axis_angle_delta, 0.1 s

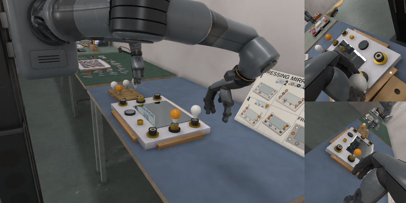R 499 -362 211, -1 0 -100, 2 100 0, 51, tips 16 13 124, 27 81 125, 6 80 125, -13 40 67. L 496 315 141, 2 8 -100, 19 98 8, 37, tips 17 -19 123, 26 -73 125, 6 -72 124, -13 -41 58. Base. Camera 19 -869 507, 41 84 -36, 90 -44 1

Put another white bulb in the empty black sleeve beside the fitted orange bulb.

right position: 0.0 0.0 0.0; gripper: 5.1; thumb: 0.0 0.0 0.0; index: 0.0 0.0 0.0; middle: 0.0 0.0 0.0; ring: 0.0 0.0 0.0
left position: -1.1 -5.2 0.2; rotation: -1.00 0.00 0.05 0.5; gripper: 2.2; thumb: 0.2 -1.9 -0.4; index: -0.1 1.0 -0.2; middle: 0.0 0.9 -0.3; ring: 0.0 0.0 0.0
base: 0.0 0.0 0.0
